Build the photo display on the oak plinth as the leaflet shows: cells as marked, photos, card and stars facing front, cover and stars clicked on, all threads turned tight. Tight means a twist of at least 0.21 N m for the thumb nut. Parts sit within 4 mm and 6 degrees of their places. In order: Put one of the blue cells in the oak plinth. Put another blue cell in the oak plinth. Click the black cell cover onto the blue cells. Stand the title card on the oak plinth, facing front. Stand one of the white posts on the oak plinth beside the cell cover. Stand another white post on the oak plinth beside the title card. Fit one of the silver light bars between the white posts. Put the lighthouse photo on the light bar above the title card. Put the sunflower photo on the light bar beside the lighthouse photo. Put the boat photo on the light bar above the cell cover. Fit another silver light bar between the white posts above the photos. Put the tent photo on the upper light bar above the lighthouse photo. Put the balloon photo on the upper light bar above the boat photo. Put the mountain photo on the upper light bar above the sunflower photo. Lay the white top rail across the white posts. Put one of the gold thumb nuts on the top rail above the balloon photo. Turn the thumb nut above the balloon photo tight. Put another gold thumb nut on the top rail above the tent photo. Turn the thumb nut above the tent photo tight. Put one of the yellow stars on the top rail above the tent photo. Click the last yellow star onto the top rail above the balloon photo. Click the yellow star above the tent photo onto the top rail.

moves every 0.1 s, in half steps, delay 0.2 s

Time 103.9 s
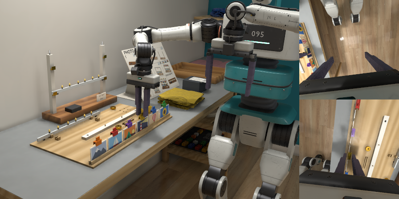C517 R498617569500600500414500552023e497546644 L571575520500600500584500446128e643518501

hold
hold
hold
hold
R500494500
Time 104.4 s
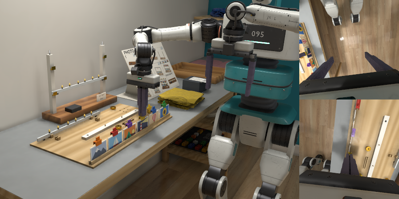C517 R498617568500600500414500552002e497546644 L571575520500600500584500446128e643518501

R500484500
R499470502
R495462504
R487456515
R481452531
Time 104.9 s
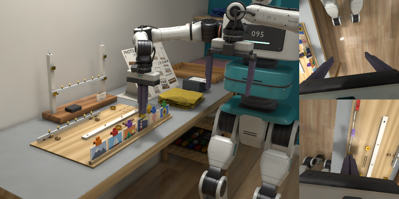C517 R498613568500600500414500552002e497545644 L571575520500600500584500446128e643518501

R468450551
R456452565
R452452571
R451450573500502500500
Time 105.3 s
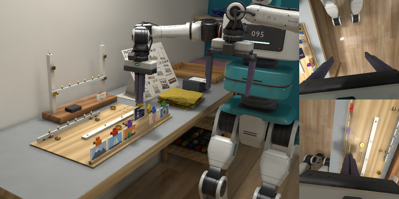C517 R492602577500600500414500552002e498540654 L571575520500600500584500446128e643518501

R451450573
R451452573
R450450575
R451450573
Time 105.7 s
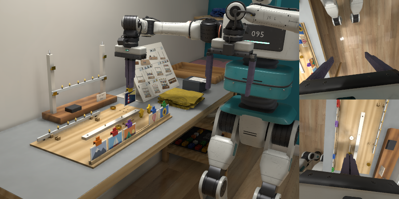C517 R482591593500600499415500552002e502536666 L571575520500600500584500446128e643518501

R451450573502502501500
R451450573
R451452573
R453454570
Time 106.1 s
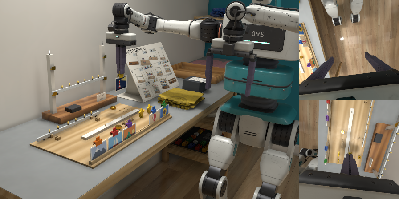C517 R472581608500600499415501553002e505534672 L571575520500600500584500446128e643518501

R466468550
R481482528
R487488515
R490490515
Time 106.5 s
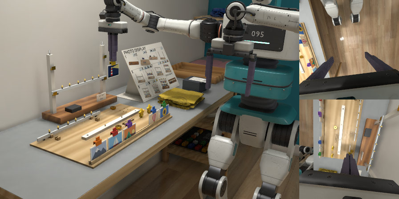C517 R463571622500600499415501553002e507533675 L571575520500600500584500446128e643518501

R489490517
R489490517500502500500
R490490515e499496497
R490488515e499496497
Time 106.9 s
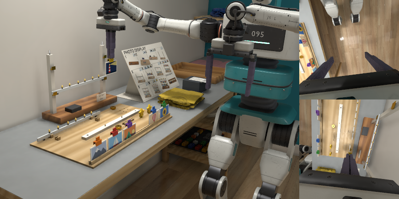C517 R460569626500600500415500553002e507533675 L571575520500600500584500446128e643518501

R488488518e503482502 Le502500501
R483484525e503486499
R476478535e505470503 Le502502501
R474476535e504466501
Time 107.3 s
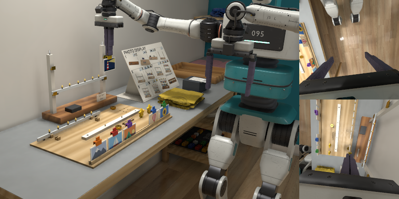C517 R457566630500600500416500554002e507531676 L571575520500600500584500446128e643518501

R470468540e506458502
R461456554e512432501
R454454565e516412494
R455466563e513424485
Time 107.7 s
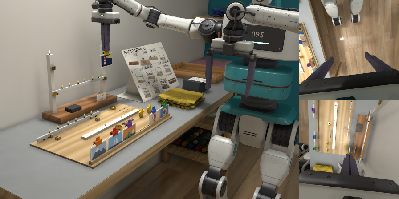C517 R453562637501600500416501554002e508526676 L571575520500600500584500446128e643518502

R460484555e507450483
R473526537502502501500e507484497
R487566520
R496590507
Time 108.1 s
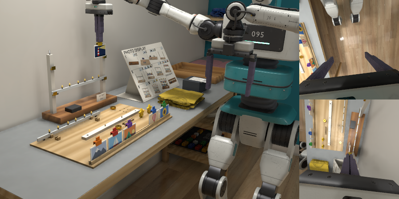C517 R443555652500600499416501554002e511510673 L571575520500600500584500446128e643518501

R499598502
R500598500
R497592501
R495582504
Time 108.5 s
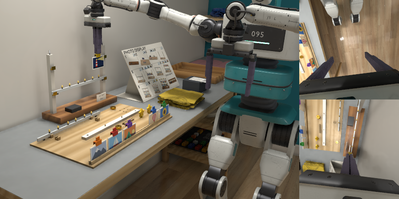C517 R441575653500600500416500554002e512519679 L571575520500600500584500446128e643518501

R492568504
R492546504
R495528504
R499514502
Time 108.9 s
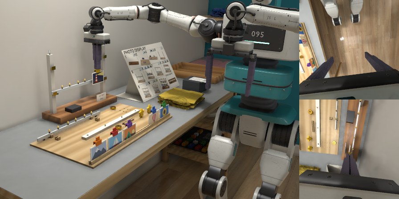C517 R440592654500600500416500554002e511522679 L571575520500600500584500446128e643518501

hold
hold
R498498499
hold
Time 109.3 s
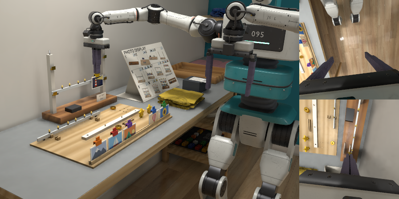C517 R440595654500600500416500554002e511522679 L571575520500600500584500446128e643518501

R499502502
R499504502
R496508502
R495514504
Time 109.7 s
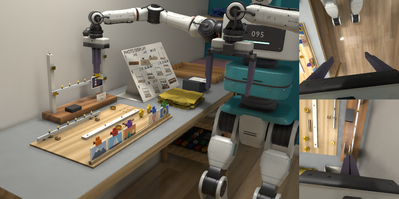C517 R440595654500600500416500554002e511523678 L571575520500600500584500446128e643518501

R494518506
R495518504502500501500
R497518501
R500516500
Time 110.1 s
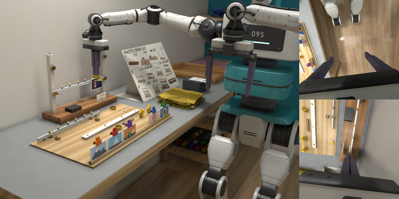C517 R438598655500600500416500554002e510524678 L571575520500600500584500446128e643518501

R500512500
R500506500
R500504500
hold
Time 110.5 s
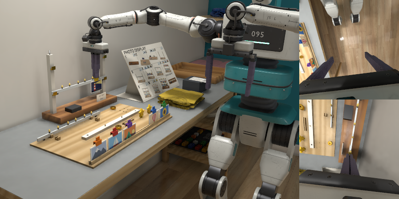C517 R438601655500600501416499554002e510525678 L571575520500600500584500446128e643518501

hold
R500502500501500498515
hold
hold
R499502502
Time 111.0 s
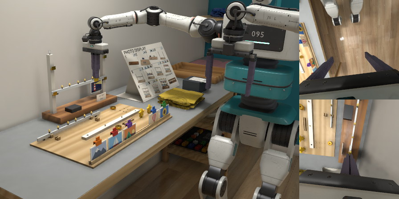C517 R438601655500600501416500554002e509525677 L571575520500600500584500446128e643518501

hold
hold
R500488500
R501474498500500500506
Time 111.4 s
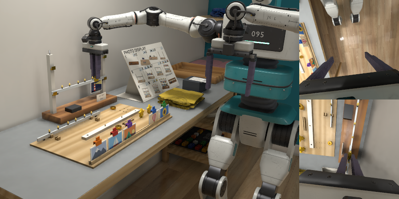C517 R438602655500600501416500554017e509525677 L571575520500600500584500446128e643518501

R513456492
R528446483
R550454473501500498500
R569474462502498497500
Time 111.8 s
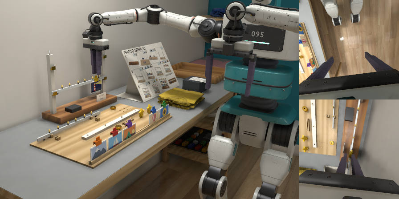C517 R440594654500600501416500554023e510523678 L571575520500600500584500446128e643518501

R578494456504498498500
R583510452502500497500
R586518452502500497500
R585520453502500497500
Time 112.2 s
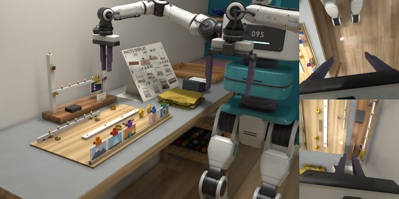C517 R455590646501600504415499553023e517513683 L571575520500600500584500446128e643518502

R585520453503500495500e510492507
R584520451e505498503
R584518451502500497500e502498501
R585518453502500497500
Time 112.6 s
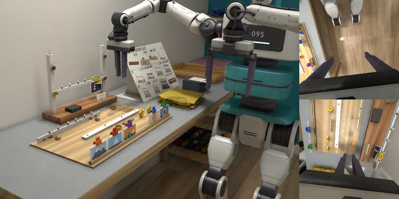C517 R476595633503600506415499553023e521508685 L571575520500600500584500446128e643518502

R583520452503498495500
R583520452
R583518452502500497500
R586518452502500497500
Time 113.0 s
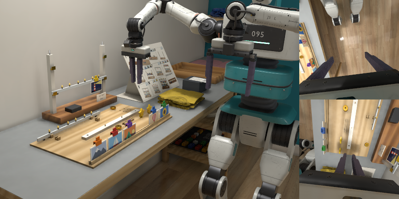C517 R493598624504599509415499553023e520509684 L571575520500600500584500446128e643518502

R586520452503500495500
R582520454
R571522459502500497500
R558524467
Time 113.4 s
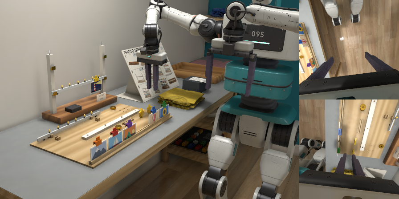C517 R514603612506599512415499553023e511520678 L571575520500600500584500446128e643518501

R537522481
R519516493
hold
hold
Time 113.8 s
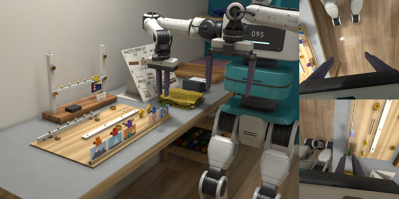C517 R522607608507599513415499553023e506532673 L571575520500600500584500446128e643518501

hold
R500506500501498498500
R499512502
R498522503
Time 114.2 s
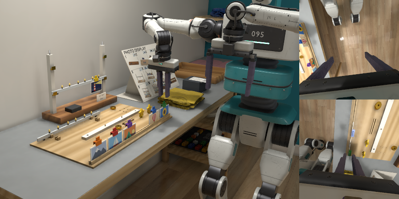C517 R523608608508599513415500552023e506533673 L571575520500600500584500446128e643518501

R499528504
R502530504
R502526504
R502518501
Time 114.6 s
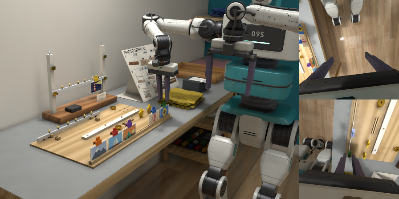C517 R522613609508599513414500552023e506534673 L571575520500600500584500446128e643518501

R502510501
hold
hold
R498500499499500502477
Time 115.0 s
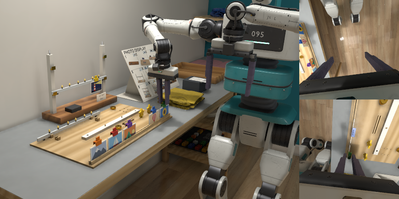C517 R523617609508599513415500552023e506534673 L571575520500600500584500446128e643518501

hold
hold
hold
hold
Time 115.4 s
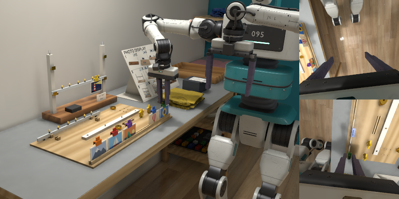C517 R523617609507599513415500552023e506534673 L571575520500600500584500446128e643518501

hold
R499500502
hold
hold
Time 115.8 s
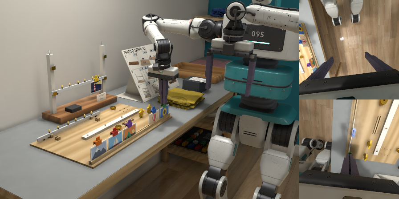C517 R523617609508599512415500552002e506534673 L571575520500600500584500446128e643518501

R499492502
R499484502
R499472502
R495460504
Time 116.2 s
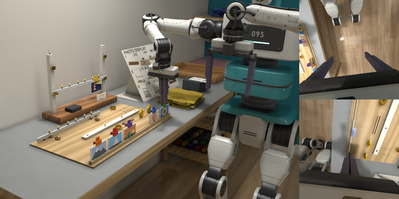C517 R523615609508599512414500552002e506533673 L571575520500600500584500446128e643518501

R482452512
R469450520
R450448534e538424530
R435448546
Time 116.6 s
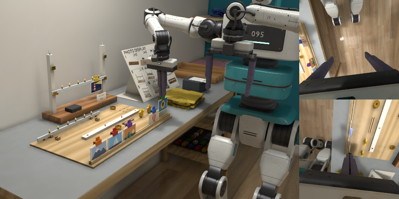C517 R519605612507599513414500552002e509523676 L571575520500600500584500446128e643518501

R429446548501502498500
R428446550
R428446550
R428446550
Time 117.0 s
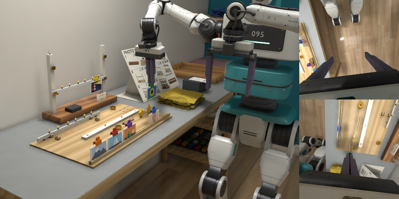C517 R506595620508599512415501553002e517511682 L571575520500600500584500446128e643518501

R426446552
R426446552502502501500
R428446550
R426446549
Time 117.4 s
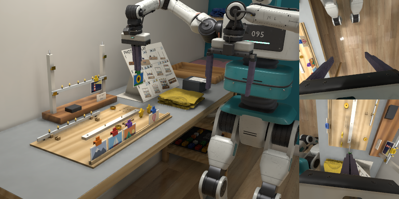C517 R488581633509599512415501553002e524504686 L571575520500600500584500446128e643518501

R428446550
R428448550
R428448550502502501500e486492481
R429448548e487478469
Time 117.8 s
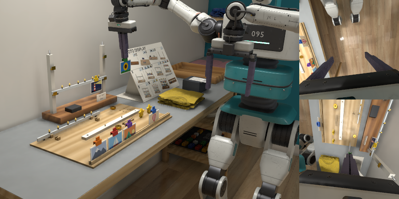C517 R472569644509599512416501553002e523504685 L571575520500600500584500446128e643518501

R430448547e486466457
R433452542e481476456
R450462531
R469478520501500503500
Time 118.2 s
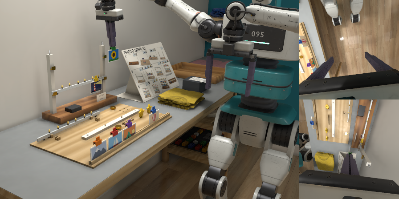C517 R456557655509599512416501554002e519499676 L571575520500600500584500446128e643518501

R483490510
hold
hold
hold
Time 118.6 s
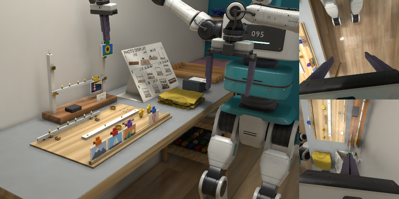C517 R452554658508599512416500554002e517499673 L571575520500600500584500446128e643518501

B502500500
B510500500
B524500500
B538500500
B549500500
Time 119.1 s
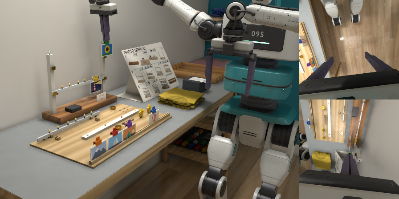C517 R452554657508599512416500554002e516499672 L570574519500600500584500446128e642518500

B552500500
B548500500
B537500500
B522500500
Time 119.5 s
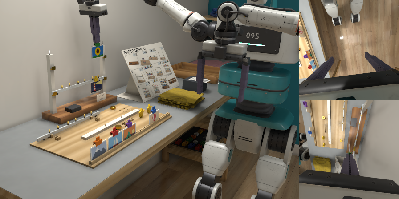C517 R439554637508599513416500554002e503499651 L558575500500600500584500446128e628518479

hold
hold
hold
hold
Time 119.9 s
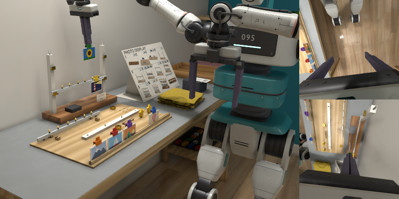C517 R435554630508599513416500554002e500499646 L553575493500600500584500446128e625518474

hold
hold
hold
R497512501
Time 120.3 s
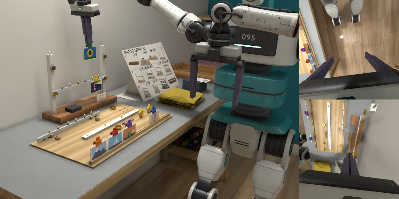C517 R435554631508599513416500554002e500499646 L553575493500600500584500446128e625518475

R493530500
R487554501
R483574503
R481586504
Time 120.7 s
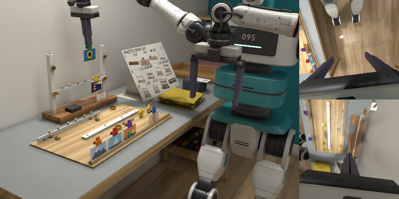C517 R434557631508599513416500554002e499500647 L553575493500600500584500446128e625518474

R479588503
R479584503
R482580505
R485570504
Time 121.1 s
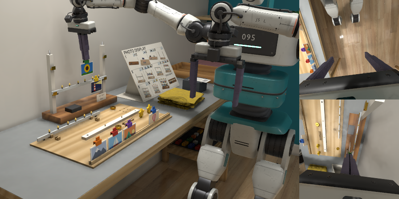C517 R430578631509599512416500554002e494510647 L553575493500600500584500446128e625518474

R487558505
R491540506
R496524502
R497510501
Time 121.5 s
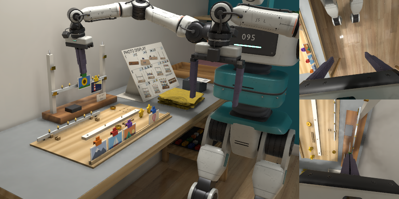C517 R427591632508599513416500554002e492516647 L553575493500600500584500446128e625518474

hold
R500500500
hold
hold
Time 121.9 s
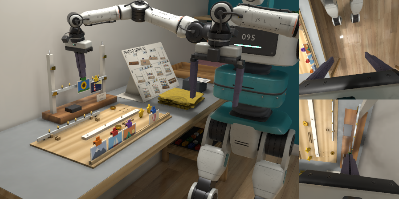C517 R426594633508599513416500554002e492517647 L553575493500600500584500446128e625518474

hold
hold
R502498501
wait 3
R497504501
R496508502
